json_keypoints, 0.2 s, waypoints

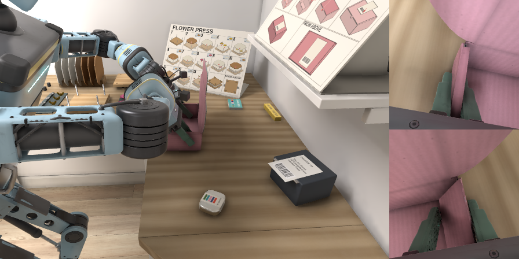R 543 46 38, 59 -17 -79, -20 -98 6, 40. L 577 239 23, 63 -11 -77, -18 -98 -1, 9. Base. Camera 401 -663 517, 18 83 -53, 98 -21 2
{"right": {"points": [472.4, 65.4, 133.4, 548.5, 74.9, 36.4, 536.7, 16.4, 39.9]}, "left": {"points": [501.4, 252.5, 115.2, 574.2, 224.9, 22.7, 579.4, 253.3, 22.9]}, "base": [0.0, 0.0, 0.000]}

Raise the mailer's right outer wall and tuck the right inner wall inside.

{"right": {"points": [476.4, 75.6, 129.5, 544.9, 59.0, 30.4, 537.2, 20.5, 39.8]}, "left": {"points": [499.5, 254.3, 104.2, 576.2, 229.6, 14.7, 580.0, 249.2, 14.8]}, "base": [0.0, -0.1, 0.000]}
